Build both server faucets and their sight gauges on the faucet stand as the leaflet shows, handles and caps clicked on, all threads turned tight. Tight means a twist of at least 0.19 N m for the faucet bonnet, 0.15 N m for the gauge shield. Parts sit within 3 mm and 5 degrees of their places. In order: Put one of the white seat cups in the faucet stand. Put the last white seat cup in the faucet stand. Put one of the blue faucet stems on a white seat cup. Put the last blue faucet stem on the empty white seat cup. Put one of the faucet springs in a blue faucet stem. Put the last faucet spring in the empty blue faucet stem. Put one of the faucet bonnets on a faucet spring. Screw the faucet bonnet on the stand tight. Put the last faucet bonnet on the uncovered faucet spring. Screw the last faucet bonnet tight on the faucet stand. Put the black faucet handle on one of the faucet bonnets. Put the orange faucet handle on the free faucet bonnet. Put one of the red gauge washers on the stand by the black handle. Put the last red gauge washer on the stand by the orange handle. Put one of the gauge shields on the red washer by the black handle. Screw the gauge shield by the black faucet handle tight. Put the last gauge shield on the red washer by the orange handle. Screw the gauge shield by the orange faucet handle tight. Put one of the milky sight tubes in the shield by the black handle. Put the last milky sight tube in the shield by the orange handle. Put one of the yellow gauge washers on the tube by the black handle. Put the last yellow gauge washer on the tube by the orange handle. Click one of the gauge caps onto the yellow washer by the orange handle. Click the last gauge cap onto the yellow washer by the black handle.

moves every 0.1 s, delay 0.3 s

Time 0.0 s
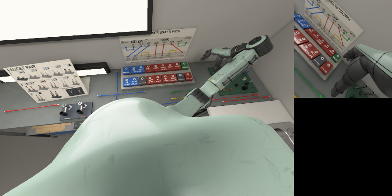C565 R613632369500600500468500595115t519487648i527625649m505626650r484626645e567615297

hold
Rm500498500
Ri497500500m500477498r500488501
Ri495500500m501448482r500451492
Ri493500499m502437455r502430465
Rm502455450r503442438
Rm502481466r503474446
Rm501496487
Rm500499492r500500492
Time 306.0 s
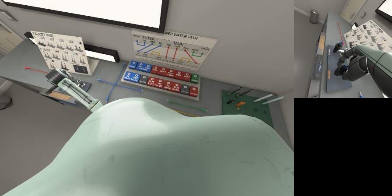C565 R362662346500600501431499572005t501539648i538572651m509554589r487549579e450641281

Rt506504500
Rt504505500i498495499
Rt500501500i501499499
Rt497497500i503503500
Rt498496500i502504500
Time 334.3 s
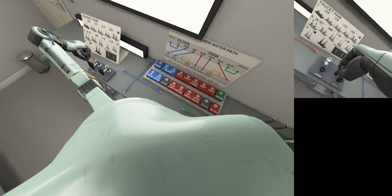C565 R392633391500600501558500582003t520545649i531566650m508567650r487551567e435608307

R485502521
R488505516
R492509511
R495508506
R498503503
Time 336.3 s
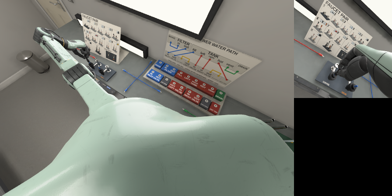C565 R383641403499600501558499581003t520545649i531566650m508567650r487551567e430589314

hold
hold
hold
hold
hold
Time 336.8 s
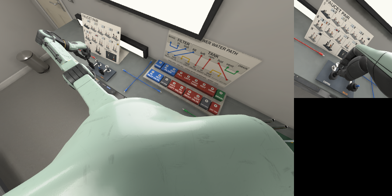C565 R383644403499600501558499581003t520545649i531566650m508567650r487551567e430590314

hold
R499500500
hold
hold
hold
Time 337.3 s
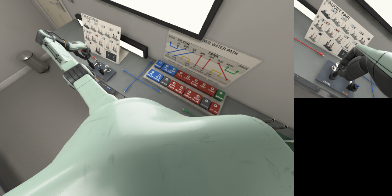C565 R383644403499600501558499581003t520545649i531566650m508567650r487551567e430590314

hold
Rt501509497i499495498m500496498
Rt500501500i500499500m500499500
Rt500499500i500501500m500501500
hold
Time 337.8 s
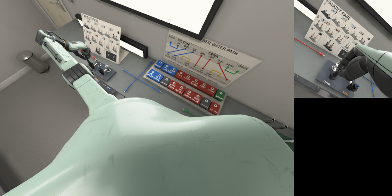C565 R383644403499600501558499581003t520545649i531566650m508567650r487551567e430589314

Rt500500499i500501500m500501500
Rt500499500i500501500m500501500
Rt500496500i500504500m500504500
hold
Rt500498500i500504500r500499503
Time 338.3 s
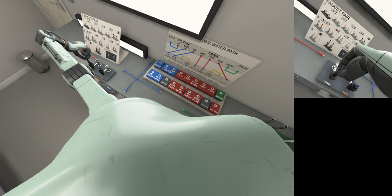C565 R383644403499600501558499581007t519542649i531568651m508569650r487551567e430589314

Rt500501500r500497507
R501497500t500501500r500497508
R501492500r500499507
R500486500m500499500r500500505
R500482499
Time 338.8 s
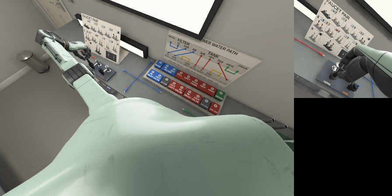C565 R383644403499600501558499581014t519539649i531572651m508573650r487550571e430589314

R500480499t500503500i500495500m500496500r500500502
R500481500499500500500t500505500i500493500m500494500
R500482500t500505500i500492499m500494499r500500501
R501483500499499499500t500505500i500493499m500494499
R501485499t500505500m500495500
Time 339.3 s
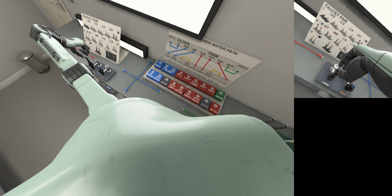C565 R383636403499600502558499581012t519540649i531572651m508571650r487548579e430589314

R501487500t500505500
R501492500t500503499i499498499m500499499
R500496500499500500500t501511496i499495498m499495497r500500498
R500499500t502519493i498491497m499491496r500500496
Rt502514495i498493498m499493497
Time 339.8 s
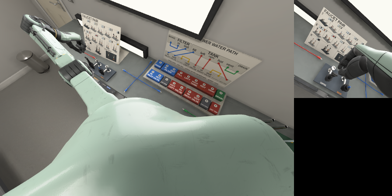C565 R383627403499600500557500582000t519548649i531562650m508563650r487548580e429585315

Rt501505498i499497499m500498499r500500496
Rt500501500i499499500m500499500r500500497
Ri500499499m500499500r500500497
R500518500t500502499m500499500r500501498
R500554500501499499500t500502499i500499500m500500499
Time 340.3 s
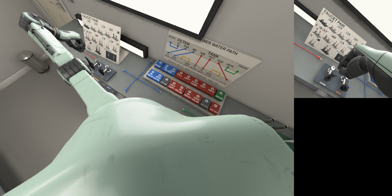C565 R383626403499600499557501582000t519551648i530561650m508561649r487548575e429584316

R500554499t501503499i499499500m500499499r500501500
R499503500r500500501
R500468499t501507498i499497499m500499501
R500462500t502516495i498493497m499494498
R501473500t503524490i497488495m499490495r500501498
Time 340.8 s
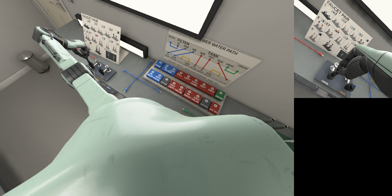C565 R383641403500600501557499582000t519549648i531561650m508560647r487549572e430588315

R500487500m499490494r500501497
Rt502518493i498490496m500492496r500501497
R500501500t503519491i498489495m499492495r500501498
Rt502519492i498490496m499492496r500501498
Rt502514495i498493497m499494497r500501497
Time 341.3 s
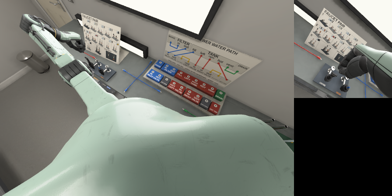C565 R383627403500600500557500582000t519552648i530561650m508560649r487550571e429585315

Rt501508497i499496498m500498499
R501500500t500503498i500498499m500500499r500501498
R508500499500499500500t500499499i500502500m500504500r500499501
R517500497501498500500t499490500i502510501m500511501r500497507
R523500495501498500500t499483501i501515501m500516502r500498508
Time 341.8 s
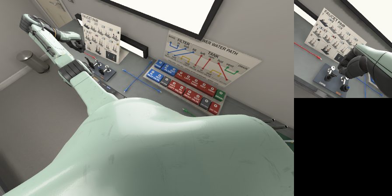C565 R383627403500600500557500582000t520552648i531561650m507560649r487552567e429585315

R527500494501498499500i500514500m501514501r500499507
R529500494501497499500t500491501r500499507
R532501493501497499500i499503500
R537501492501497499500
R541500491501497499500t501501500m500499500
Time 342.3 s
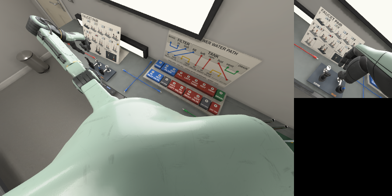C565 R393627401500600502554498584020t519537648i532575650m507576650r487549575e435600313

R546500491501496499500
R550500490502496499500
R553501489502496499500
R557501488502495499500
R560500488502495499500
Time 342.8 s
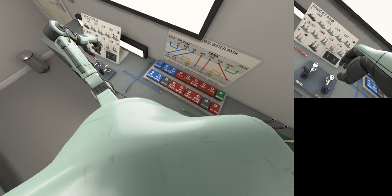C565 R414627396501600505548495588024t519535649i531578650m508578650r487548580e447620309

R561500488502495498500
R561500488502495498500
R561501488502495499500
R561501488502495499500
R561500487502495499500
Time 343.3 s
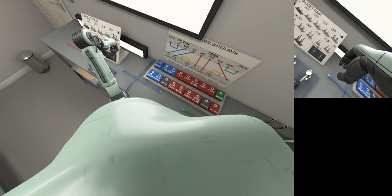C565 R445627390501599511540490591024t519535649i531578650m508578650r487548580e466636303

R561500487502495499500
R561500488502495499500
R560500488502495499500
R559500488502495498500
R558500488502495499500
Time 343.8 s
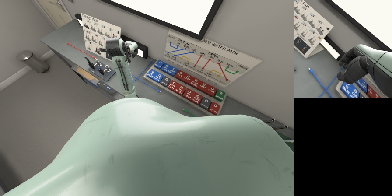C565 R479627382501599516530485594024t519535649i531578650m508578650r487548580e486646297

R557500488502495499500
R556501488502495499500
R555500488502496499500
R555500488502496499500
R556500489502495499500
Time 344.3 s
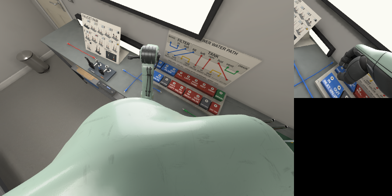C565 R512627375501598520519480596024t519535649i531578650m508578650r487548580e505651290

R557500488502495499500
R559500488503496499500
R560500488503496499500
R561500487502495499500
R561500487502495499500
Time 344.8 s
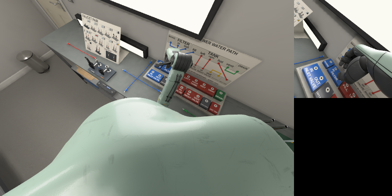C565 R543627368500597524510476597024t519535649i531578650m508578650r487548580e522651284

R559500488503495499500
R557501488503495499500
R553501488502496499500
R549500489502496499500
R543499491502497499500
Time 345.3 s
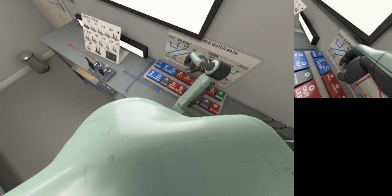C565 R576627361498596529500471596024t519535649i531578650m508578650r487548580e539647279

R537500492501497499500
R531500494501498499500
R527500495501498499500
R518500496
hold
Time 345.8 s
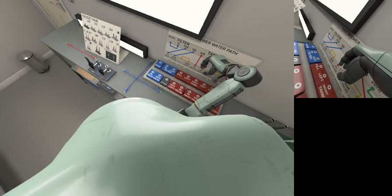C565 R602627356497594533492467594024t519535649i531578650m508578650r487548580e554639277

hold
hold
hold
hold
hold
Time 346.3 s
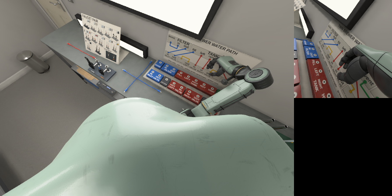C565 R610627354497594534490466594024t519535649i531578650m508578650r487548580e559636276

B500500495
B499500487
B498500477
R502499498 B497500469
B496500462
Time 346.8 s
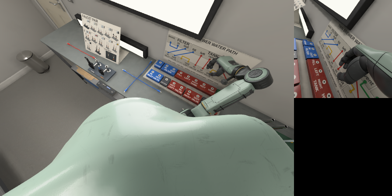C565 R610627354497594533490466594024t519535649i531578650m508578650r487548580e559636276

R501500499 B495500455
B495500449
B495500444
B495500440
B494500437
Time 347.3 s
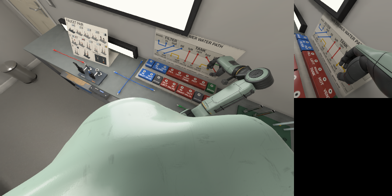C565 R610627354497594533490466594024t519535649i531578650m508578650r487548580e559636276

B494500435
R500499499 B494500435
B494500436
B494500438
B494500441
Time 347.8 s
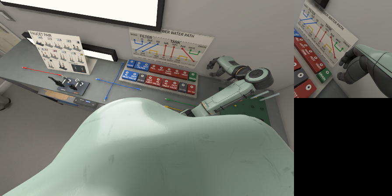C565 R610627354497594533490466594024t519535649i531578650m508578650r487548580e559636276

B495500445
B495500451
B496500457
B496500464
R499500501 B497500471
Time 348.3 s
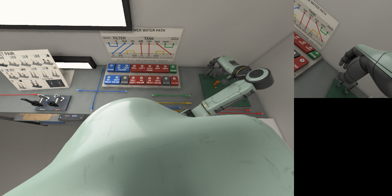C565 R610627354497594534490466594024t519535649i531578650m508578650r487548580e559636276

B498500480
B499500489
R498500501500500500500
hold
hold
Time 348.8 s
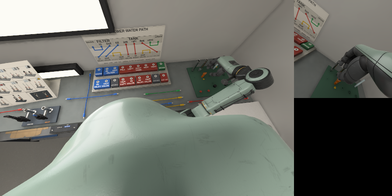C565 R610627354497594534490466594024t519535649i531578650m508578650r487548580e559636276

R500500500
hold
hold
R504508508497500500500
R509516517494500499500
R514523525492500499500
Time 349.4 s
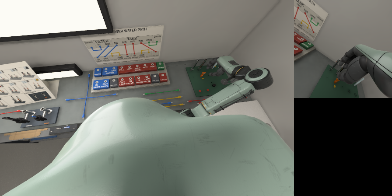C565 R610627354497594534490466594024t519535649i531578650m508578650r487548580e559636276

R517527529490500498500
R518530531489500498500
R518530531489500498500
R517528529490500498500
R515525527491500498500
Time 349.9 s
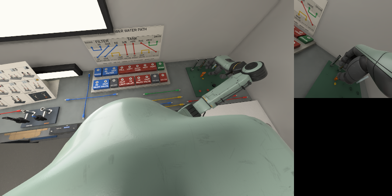C565 R616637363497598522489478597024t519535649i531578650m508578650r487548580e562630283

R513524522492500498500
R510522516494500498500
R506519510497500498500
R503516505
R501510501
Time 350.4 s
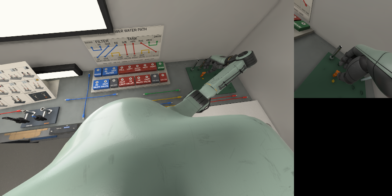C565 R625653377498600503488497599024t519535649i531578650m508578650r487548580e567616296

R500503500
hold
hold
R501505503
R501509505
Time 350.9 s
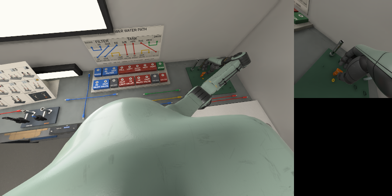C565 R626660380500600500488500599024t519535649i531578650m508578650r487548580e568613299

R501511504
R500512502
R500511500
R500508500
R500503500
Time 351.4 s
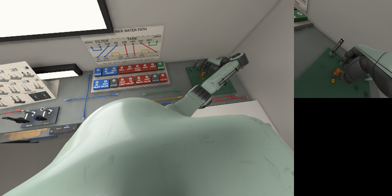C565 R627663382500600500488500599024t519535649i531578650m508578650r487548580e568612299

hold
hold
Rt500501500i499497500m500498500
R500500500t500504500i499493500m500495500
Rt500504500m500495500
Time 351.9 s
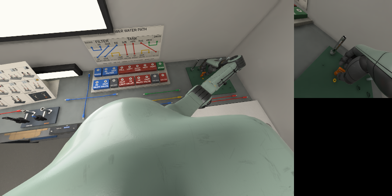C565 R627667382500600500488500599024t519535649i531578650m508578650r487548580e568612299

Rt500504500i500493499m500495500
Rt500504500i500493499m500495500
Rt500504500m500495500
Rt500504500i500496500m500495500
Rt500504500i500496500m500494500
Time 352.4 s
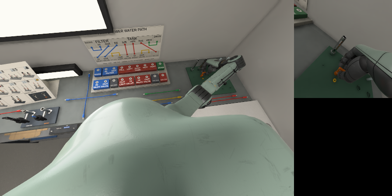C565 R627667382500600500488500599012t520539649i530570650m508572650r487548580e568612299

Rt500502499i500499500m500498499
Rt501509497i499497498m500497497r500500498
Rt501515495i499495497m499495496r500500496
Rt501516494i499493497m499493496
Rt501515495r500500496
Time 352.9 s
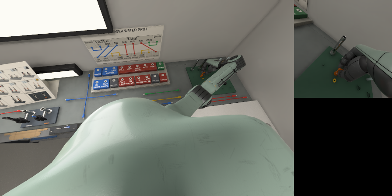C565 R627667382500600500488500599005t520541649i531565650m508567650r487548580e568612299

Rr500500497
Ri498492497m500493497r500500497
Rr500501497
hold
Rr500501497
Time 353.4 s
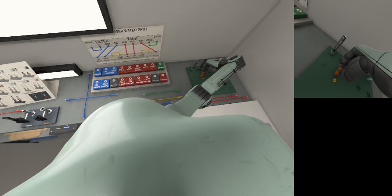C565 R627667382500600500488500599003t520544648i531565649m508567649r487548574e568612299

hold
R500497500r500501497
R500491500
R500485500
R500481500r500501499
